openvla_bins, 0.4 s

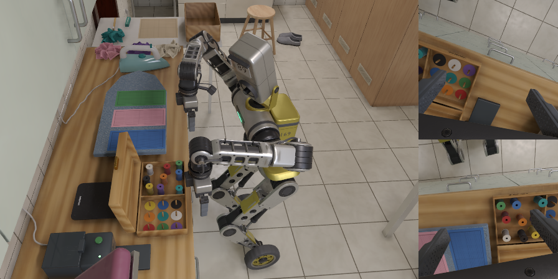R -76 -82 1316, -3 71 70, 22 69 -69, 110. L -29 178 1087, -3 71 70, 22 69 -69, 110. Base. Camera 1128, 3 -71 -70

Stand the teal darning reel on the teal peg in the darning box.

128 128 128 128 128 128 255 128 128 128 128 128 128 255 129 128 121
